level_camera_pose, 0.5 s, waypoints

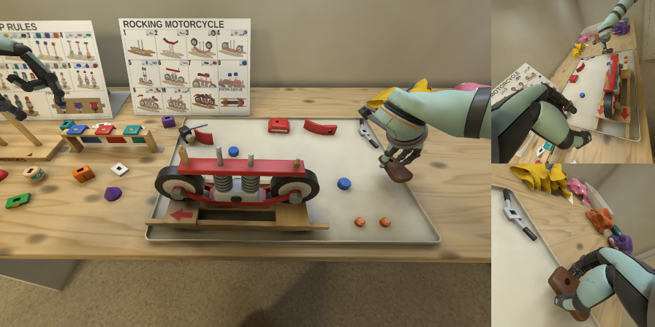R 371 388 341, 0 100 0, 97 0 26, 35, tips 13 15 105, 18 61 105, 4 63 105. L -297 165 256, 24 94 -25, -71 0 -70, 22, tips 13 -15 104, 12 -63 105, 6 -36 62. Base. Head 0 31. Camera 451, 0 75 66, 100 0 0
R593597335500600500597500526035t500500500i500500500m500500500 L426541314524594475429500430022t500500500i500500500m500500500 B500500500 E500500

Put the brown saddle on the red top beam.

R577565331499600500564500577020t501514498i500491498m500494499 L426541314524594475429500430023i500499500
